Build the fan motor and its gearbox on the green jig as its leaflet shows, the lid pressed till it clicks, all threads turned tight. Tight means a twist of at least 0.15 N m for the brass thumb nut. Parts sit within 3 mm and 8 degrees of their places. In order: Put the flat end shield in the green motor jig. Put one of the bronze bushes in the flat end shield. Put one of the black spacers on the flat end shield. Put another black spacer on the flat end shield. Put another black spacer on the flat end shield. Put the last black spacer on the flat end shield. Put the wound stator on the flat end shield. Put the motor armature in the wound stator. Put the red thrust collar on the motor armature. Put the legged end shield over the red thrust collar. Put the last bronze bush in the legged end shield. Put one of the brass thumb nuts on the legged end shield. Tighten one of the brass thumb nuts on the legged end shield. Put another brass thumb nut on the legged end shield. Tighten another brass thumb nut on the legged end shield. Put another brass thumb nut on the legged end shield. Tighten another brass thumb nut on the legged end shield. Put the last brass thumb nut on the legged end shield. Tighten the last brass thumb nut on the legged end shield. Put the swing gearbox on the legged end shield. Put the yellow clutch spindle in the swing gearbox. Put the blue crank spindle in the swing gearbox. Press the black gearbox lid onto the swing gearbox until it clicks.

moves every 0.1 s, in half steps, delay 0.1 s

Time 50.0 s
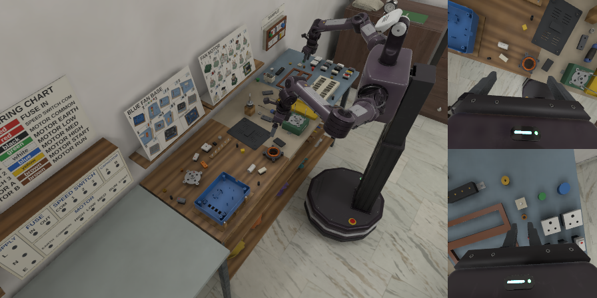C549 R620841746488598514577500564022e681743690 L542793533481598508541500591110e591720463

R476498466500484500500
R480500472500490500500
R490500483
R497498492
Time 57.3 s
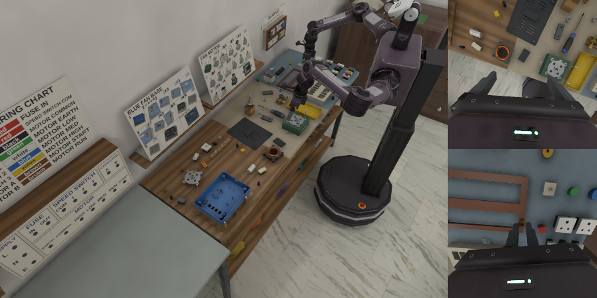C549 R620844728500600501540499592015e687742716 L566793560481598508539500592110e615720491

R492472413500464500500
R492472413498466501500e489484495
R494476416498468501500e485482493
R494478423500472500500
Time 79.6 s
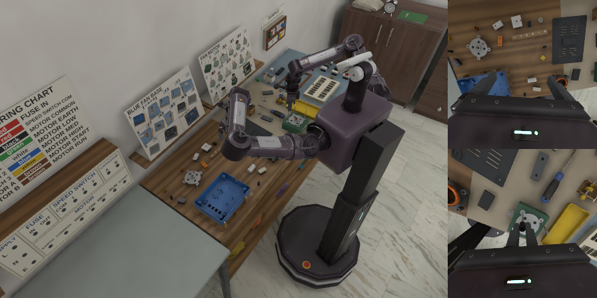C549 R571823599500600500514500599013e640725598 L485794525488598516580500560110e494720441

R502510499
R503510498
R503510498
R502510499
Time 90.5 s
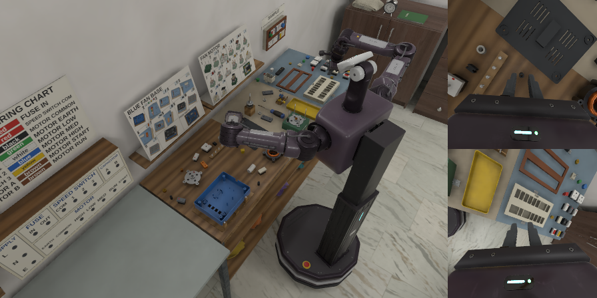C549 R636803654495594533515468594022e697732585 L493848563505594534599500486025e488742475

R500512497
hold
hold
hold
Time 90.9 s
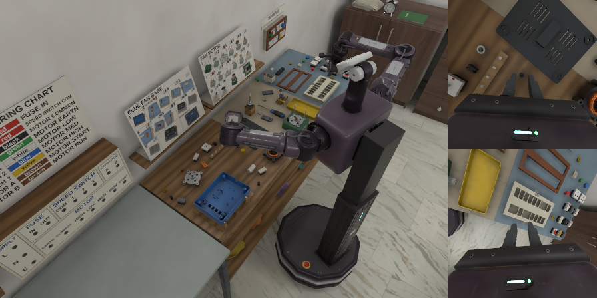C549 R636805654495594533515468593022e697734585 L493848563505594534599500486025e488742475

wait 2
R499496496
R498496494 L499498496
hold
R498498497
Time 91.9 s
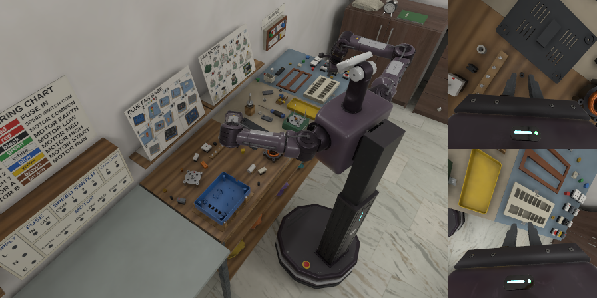C549 R635805653495594533515468593022e697733585 L493848563505594534599500486025e488743475

L500538500
L502540499
L499532498503500500500
L498522497
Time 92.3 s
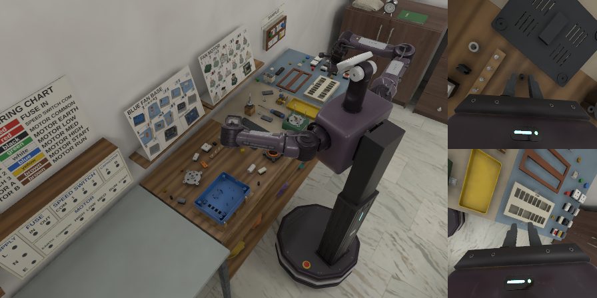C549 R635805653495594533515468593022e697733585 L493857563505594534599500486025e489747478

L499510496
hold
hold
L502500499500500500475
hold
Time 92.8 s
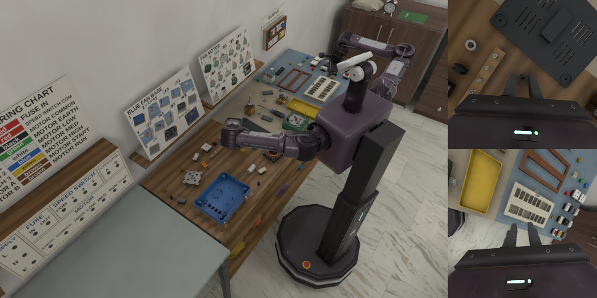C549 R635805653495594533515468593022e697733585 L493858563505594535599500486025e489748478

hold
hold
hold
hold
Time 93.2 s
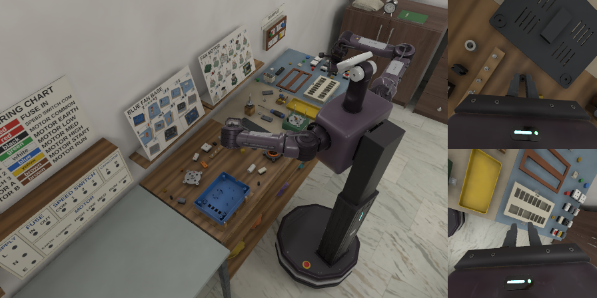C549 R635805653495594533515468593022e697733585 L493858563505594534599500486013e489748478

L500490497
L500476497
L510460500
L529446506500502500500
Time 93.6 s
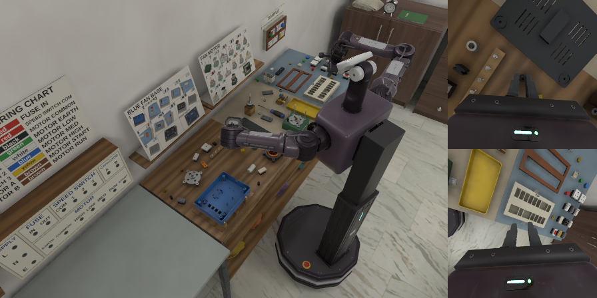C549 R635805653495594533515468593022e697733585 L493855563505594534599500487013e489746476

L556442514500506500500
L579450522500510500500
L593458524500514500500e512478541
L597460527500516500500e513478542
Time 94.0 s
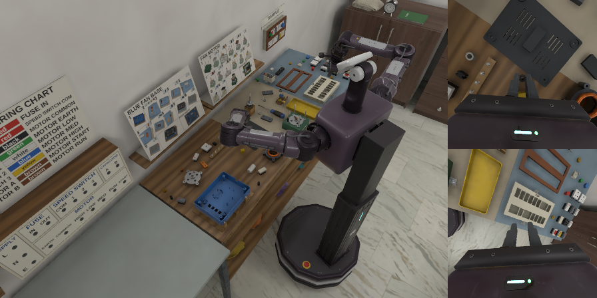C549 R635805653495594533515468593022e697733585 L507844567507594534598500481013e490741480

L597458527500518500500e515484546
L596458525499520498500e519486551
L596458525499520498500e520480549
L596460525500518500500e524480551
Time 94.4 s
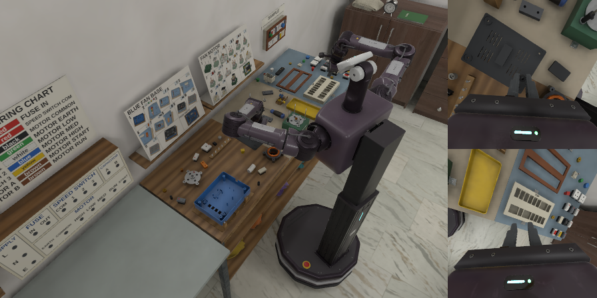C549 R635805653495594533515468593022e697733585 L529835573511594532595500467013e494737489

L596460525502518499500e528482554
L596458525502520499500
L595458523500520500500
L595460523500518500500
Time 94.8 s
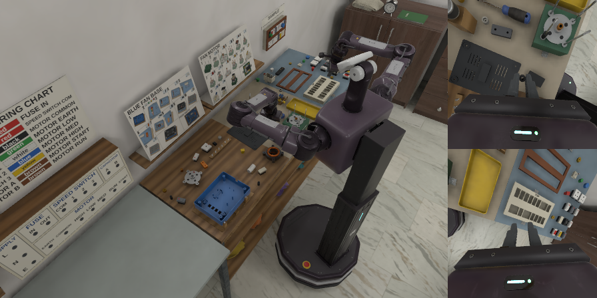C549 R635805653495594533515468593022e697733585 L550826578516594531589500454013e500733501

L595458526502518499500e548480557
L596458525502518499500
L592460523500516500500
L583462520500512500500
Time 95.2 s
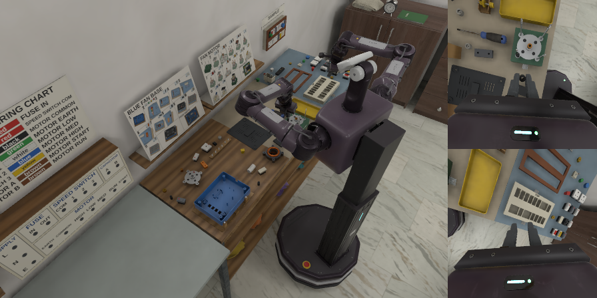C549 R635805653495594533515468593022e697733585 L571817584520594529582500442013e511729512

L568476516502508499500
L547500511
L528516505
L510520500
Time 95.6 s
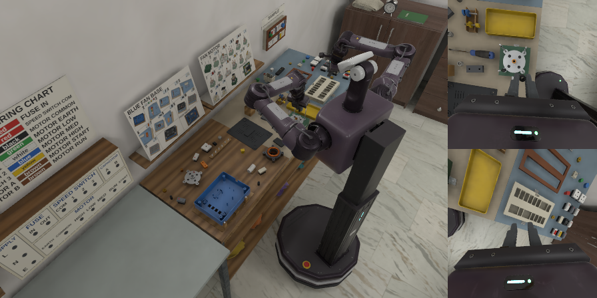C549 R636805653495594533515468593022e697733585 L585815588522594528579500438013e518729518

L502516499
hold
L499500496
hold
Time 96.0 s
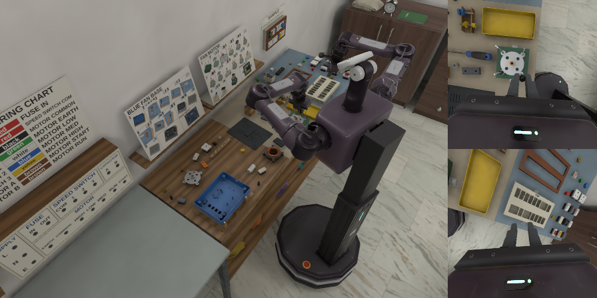C549 R635805653495594533515468593022e697733585 L585818588522593528579500439013e518731519

hold
hold
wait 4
L500500497e508496504
L500506497
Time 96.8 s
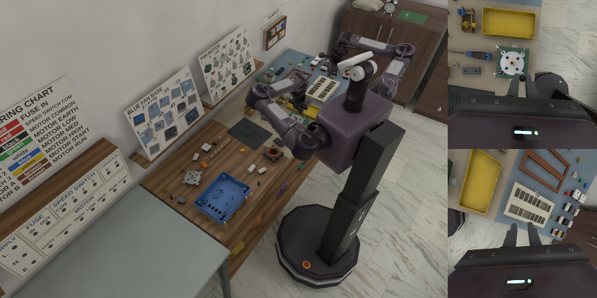C549 R635805653495594533515468593022e697733585 L585818588522593528579500439013e518731519

L500510497
L498510497
L498510497
L498510497
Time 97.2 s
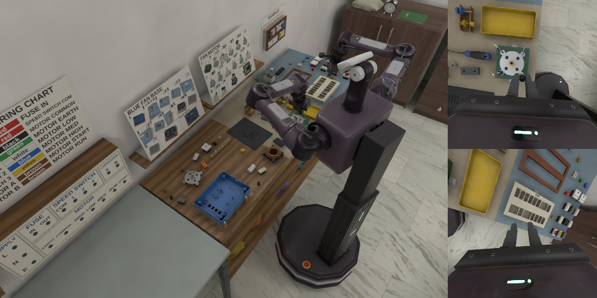C549 R635805653495594533515468593022e697733585 L585820588522593528579500439013e519731519

L499510496
L499510496
L499508496
L499506498
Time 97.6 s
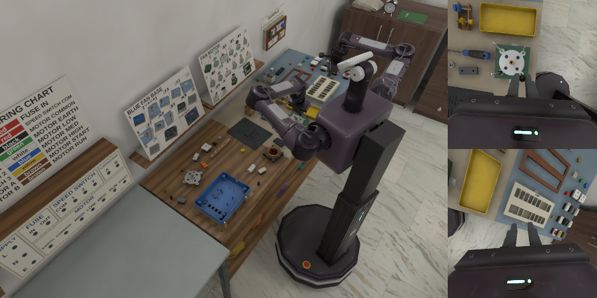C549 R635805653495594533515468593022e697733585 L585823588522594528579500439013e519732519

L499508498
L500508497
L500510497
L499510496
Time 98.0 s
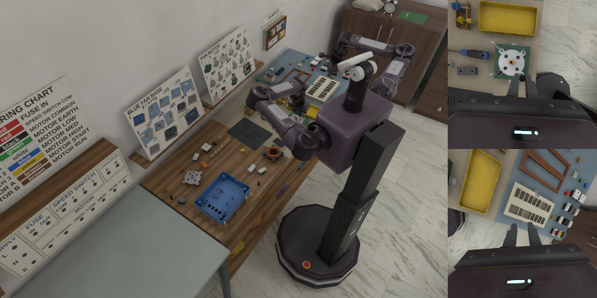C549 R635805653495594533515468593022e697733585 L585825588522593528579500439013e519734520

L499510496
L499510496
L500508497
L499504498
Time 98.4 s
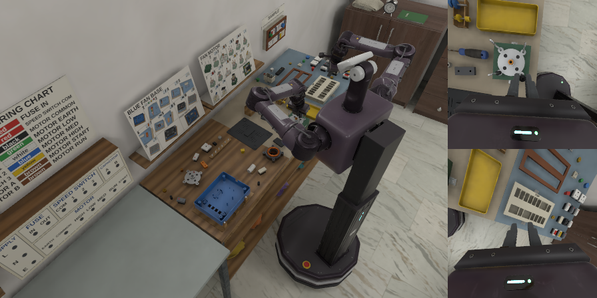C549 R635805653495594533515468593022e697733585 L585827588522593528579500439013e519735520

hold
L499500496
hold
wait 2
L500510497
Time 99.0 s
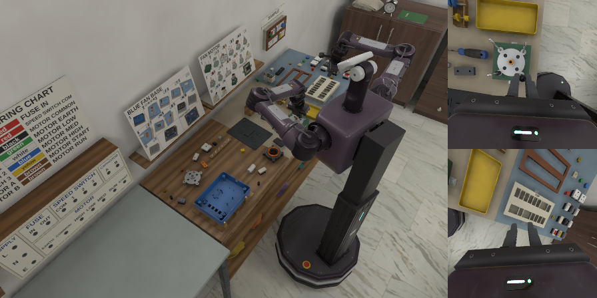C549 R635805653495594533515468593022e697733585 L585828588522593528579500439013e519736520

L500522497
L500536497e509516509
L498544497
L500546497
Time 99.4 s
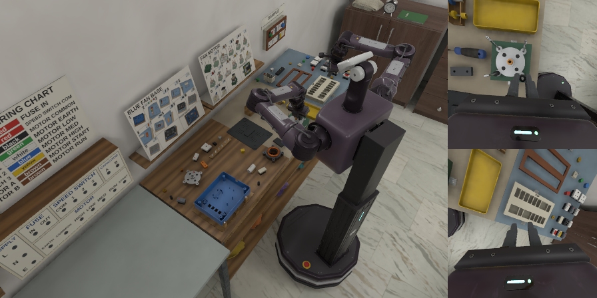C549 R635805653495594533515468593022e697733585 L585833588522593528579500439013e520738521

L499544496
L498534497500500500500
L499524498
L499516496
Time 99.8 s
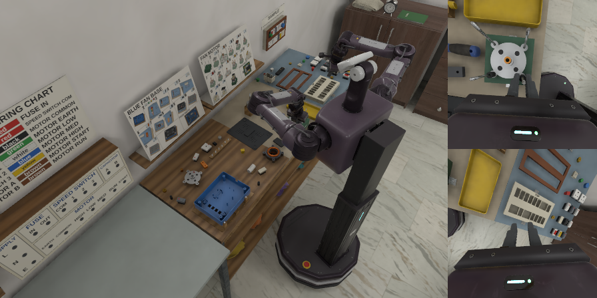C549 R635805653495594533515468593022e697733585 L585843588522594528579500438013e521745522

L500508497
hold
L500500497
hold
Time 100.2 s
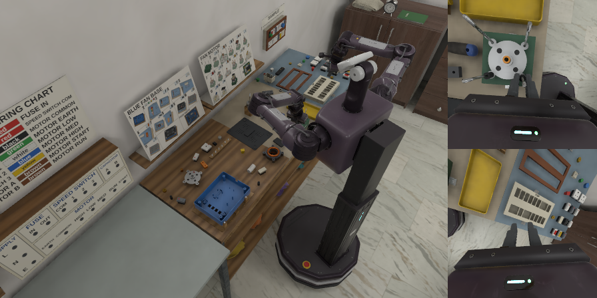C549 R635805653495594533515468593022e697733585 L585845588522594528579500439013e521745523

hold
L498500497500500500512
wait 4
L500498497
L502490499
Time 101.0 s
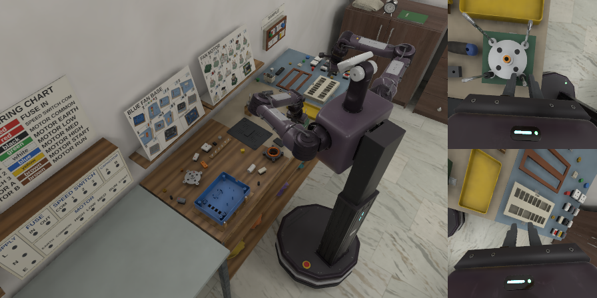C549 R635805653495594533515468593022e697733585 L585845588522594527579500439025e521746522

L502476499
L487464489e489472491
L464458474
L441466458498502501500
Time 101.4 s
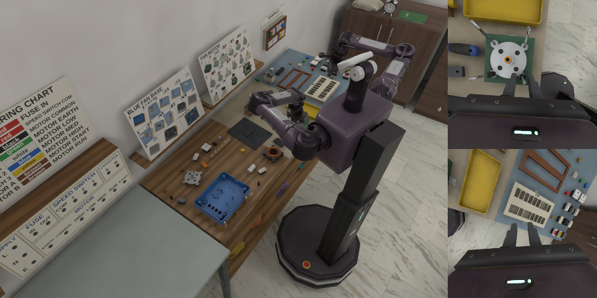C549 R636805653495594533515468593022e697733585 L583840586522594528579500439025e517740520

L423482447498504501500
L411496440497506502500e444482442
L409500437493508505500e452480443
L410500436492510506500e456482441
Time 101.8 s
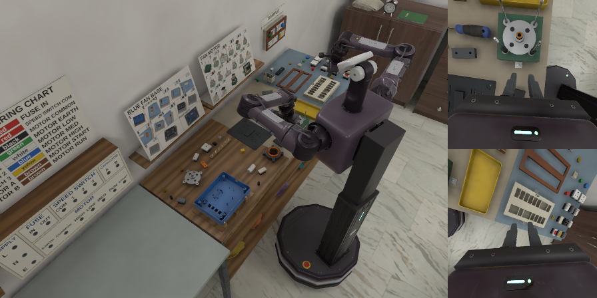C549 R635805653495594533515468593022e697733585 L565836575521595525577500436025e505736507

L410500436492510506500e465478444
R502498496 L409500437491512509500
L409500437491514509500
L408500436491514509500
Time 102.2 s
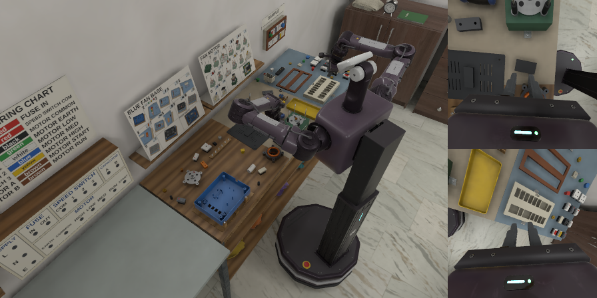C549 R636805653495594533515468593022e697733585 L545836562517597518571500429025e497731494

L406500434490514510500e482480451
L407500438491514511500e484490453
L407500438491514511500e480508448
L409500437493514510500e481522445
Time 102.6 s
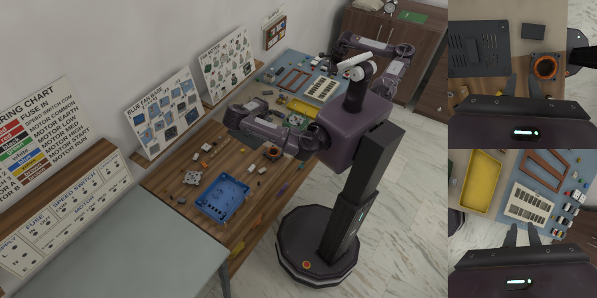C549 R636805653495594533515468593022e697733585 L525837549512599510563500422025e492730481

L408500436493514510500e482522439
L408500436491514511500e486518446
L406500437491514511500e491516453
L407498438494514512500e494516453
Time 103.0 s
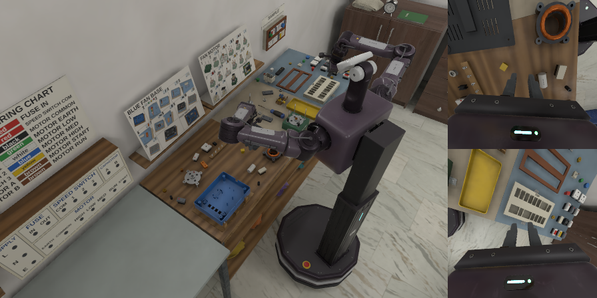C549 R635805653495594533515468593022e697733585 L507837538506600504555500417025e489733470

L407500438494514512500
L407500438494514512500
L407498438494514512500
L407498438494514512500
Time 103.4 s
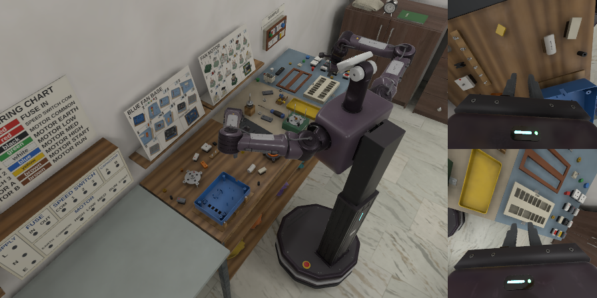C549 R635805653495594533515468593022e697733585 L483837523496600498544500410025e487735457

L407498438495514513500
L407498438495514513500e503512466
L408498440495514513500e503520466
L408500440495514513500e502522472
